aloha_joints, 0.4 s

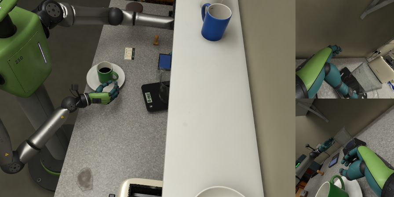R joints 22 21 -64 121 -11 -33 124, 390 161 1016, 1 99 -14, 100 -1 1, 13, tips 15 33 124, 21 61 125, 4 61 125, -13 61 122, -28 63 109. L joints 47 52 -29 49 133 -66 -2, 653 424 1059, 7 -97 -23, -100 -8 2, 96, tips 15 28 114, 21 -121 114, 4 -122 116, -12 -122 112, -28 -117 93. Camera 798 -484 2040, -18 52 -83, 91 41 6
[0.819, 0.913, -0.515, 0.854, 2.326, -1.145, -0.026, 1.00, 0.015, 0.028, 0.114, 0.021, -0.121, 0.114, 0.004, -0.122, 0.116, -0.012, -0.122, 0.112, -0.028, -0.117, 0.093, 0.381, 0.365, -1.117, 2.115, -0.192, -0.577, 2.157, 0.13, 0.015, 0.033, 0.124, 0.021, 0.061, 0.125, 0.004, 0.061, 0.125, -0.013, 0.061, 0.122, -0.028, 0.063, 0.109]

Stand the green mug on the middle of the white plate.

[0.820, 0.913, -0.515, 0.854, 2.326, -1.145, -0.026, 1.00, 0.015, 0.028, 0.114, 0.021, -0.122, 0.114, 0.004, -0.122, 0.116, -0.012, -0.122, 0.112, -0.029, -0.118, 0.092, 0.482, 0.422, -1.087, 2.174, -0.056, -0.625, 2.149, 0.13, 0.015, 0.033, 0.125, 0.021, 0.060, 0.125, 0.004, 0.061, 0.125, -0.013, 0.061, 0.122, -0.028, 0.063, 0.109]
